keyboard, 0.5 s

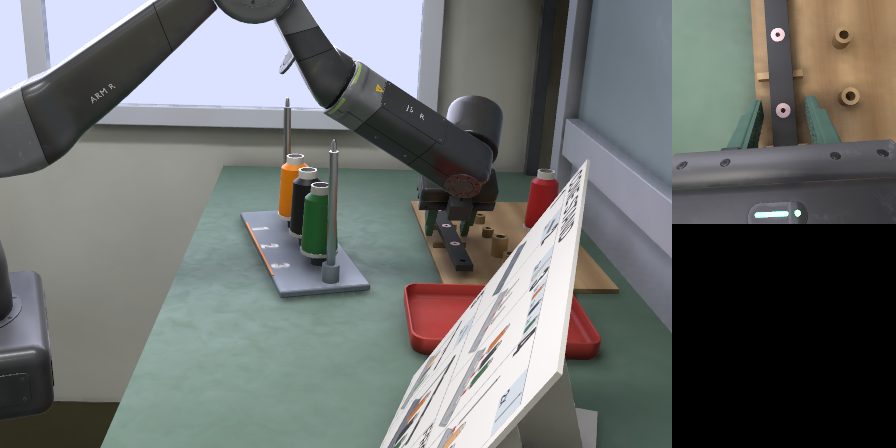R 185 432 1217, -2 82 57, 100 0 4, 44. Base. Camera 460, 1 33 94, 100 -3 0

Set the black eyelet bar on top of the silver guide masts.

> r8 s1 x44
